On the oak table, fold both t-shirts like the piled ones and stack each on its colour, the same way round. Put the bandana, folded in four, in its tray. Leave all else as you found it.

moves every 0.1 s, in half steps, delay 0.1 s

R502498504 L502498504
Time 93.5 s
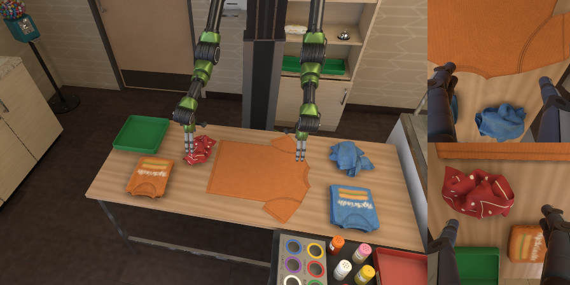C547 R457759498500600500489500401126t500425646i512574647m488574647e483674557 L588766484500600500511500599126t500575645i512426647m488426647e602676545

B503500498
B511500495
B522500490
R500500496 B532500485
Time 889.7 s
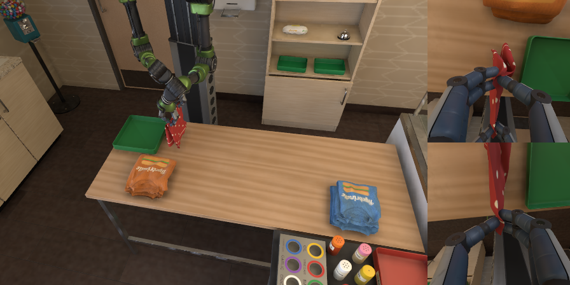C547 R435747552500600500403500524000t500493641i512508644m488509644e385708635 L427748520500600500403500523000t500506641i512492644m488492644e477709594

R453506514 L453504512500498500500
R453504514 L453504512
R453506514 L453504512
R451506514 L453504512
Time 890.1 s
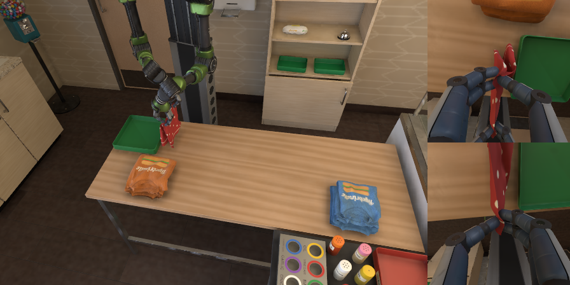C547 R428748554501600500403500523000t500493641i512508644m488509644e382709638 L420748521500600500403500522000t500506641i512492644m488492644e477709592

R451506512 L453506512
R451506514 L451506512
R451506514 L451506512
R451506514 L449504513
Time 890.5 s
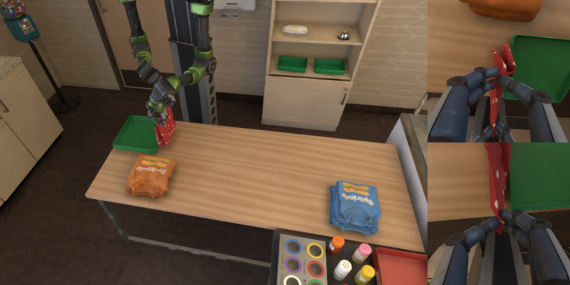C547 R420750556501600500403500523000t500493641i512508644m488509644e381709642 L412750523500600500403500522000t500506641i512492644m488492644e475709590

R449506515 L449504513
R449506515 L449506515
R451508514 L451508514
R451510514 L451508512
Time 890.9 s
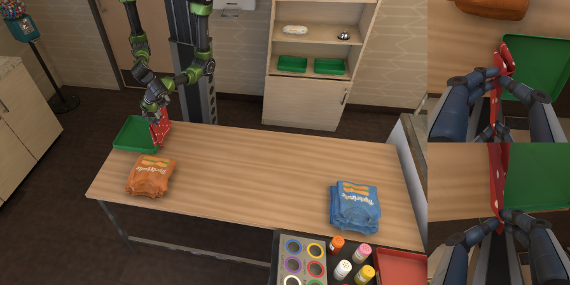C547 R413750557501600500403500523000t500493641i512508644m488509644e380709645 L405751525501600500403500522000t500506641i512492644m488492644e474709589

R451512514 L451510512
R453514512 L451514512498500500500
R453520514498500498500 L453520512498500498500
R453526514 L453526512
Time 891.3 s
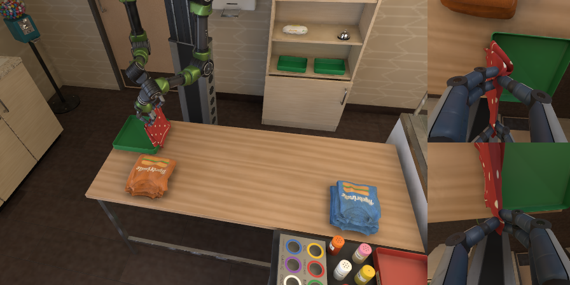C547 R405753559501600500403501523000t500493641i512508644m488509644e380709648 L397753527501600500403501522000t500506641i512492644m488492644e472709587

R453530514498500496500 L453530512500500496500
R453532512499500494500 L453532512499500494500
R455534512499500494500 L453532512
R455534512499500494500 L455532512497500494500
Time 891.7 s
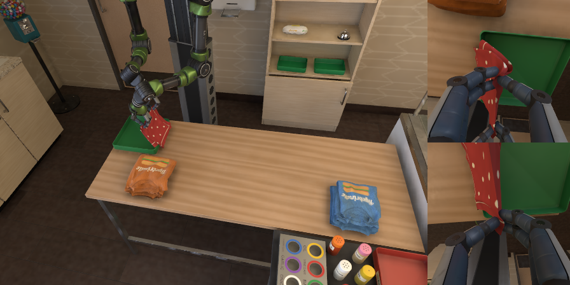C547 R397758561504600499403504523000t500493641i512508644m488509644e380709652 L389758529504600500403504523000t500506641i512492644m488492644e467708584

R457534512 L459532512
R459532512498500496500 L459532512498500496500
R461532511498500496500 L461532510498500496500
R463534511498500496500 L461532510498500496500
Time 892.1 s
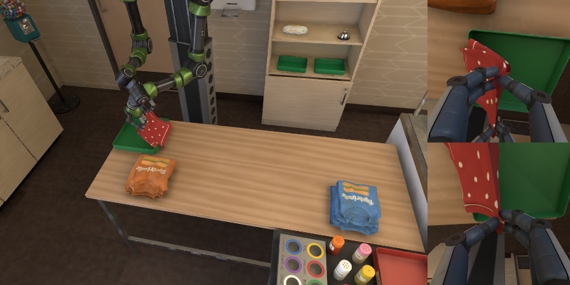C547 R391763563506600499403506523000t500493641i512508644m488509644e381709653 L383763530506600499403506522000t500506641i512492644m488492644e464708582

R463534511500500496500 L461532510500500496500
R463534511500500496500 L463532509500500496500
R463532511500500496500 L463532509500500496500
R463530511498500496500 L465530509498500496500
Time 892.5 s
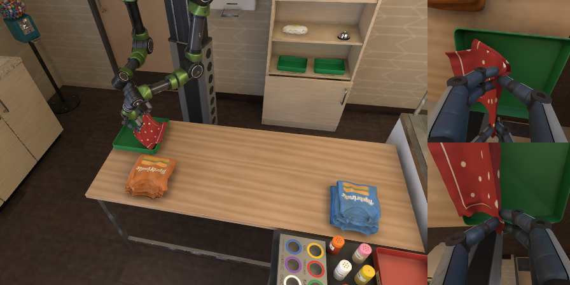C547 R384769564509600498403509522000t500493641i512508644m488509644e382709653 L376769532509600498403509522000t500506641i512492644m488492644e458706579

R463528511498500496500 L463528509
R463528511 L465526509498500496500
R463526511500500498500 L463524509
R465526511500500498500 L463524509
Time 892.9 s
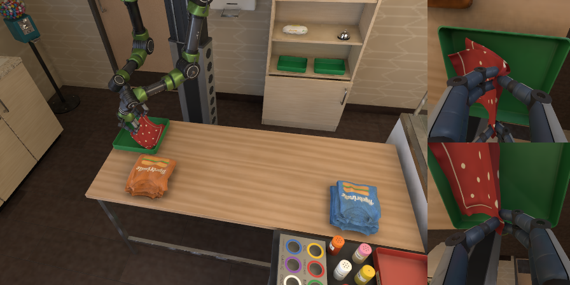C547 R378774566511599497403512522000t500493641i512508644m488509644e382709652 L370773533512599497403512522000t500506641i512492644m488492644e453705577

R465524509500500498500 L463524509500500498500
R467522509500500498500 L465522509
R469520509500500498500 L469520509500500498500
R471520511500500498500 L471518509500500498500
